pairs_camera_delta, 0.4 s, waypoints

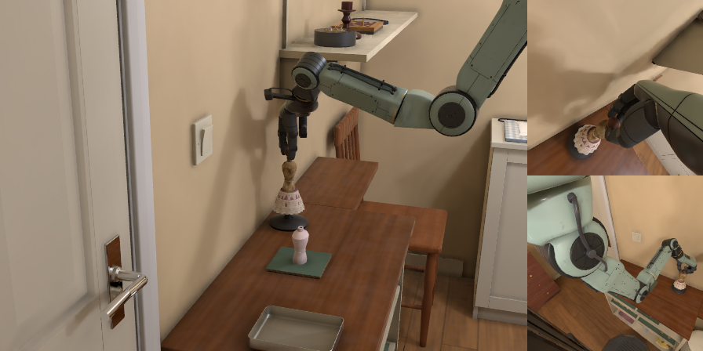R 69 -66 1775, -1 95 32, -15 -32 94, 20, tips 20 36 149, 31 75 151, 8 75 150, -13 48 80. Camera 713, 1 -95 -32

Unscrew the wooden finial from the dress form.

position x=+0 y=+0 z=+0 rotation rx=-0.2 ry=-0.6 rz=-0.1 grip=-17 thumb thumb_x=+2 thumb_y=+23 thumb_z=-8 index index_x=-2 index_y=-11 index_z=-4 middle middle_x=+0 middle_y=-10 middle_z=-5 ring ring_x=+0 ring_y=+0 ring_z=-5
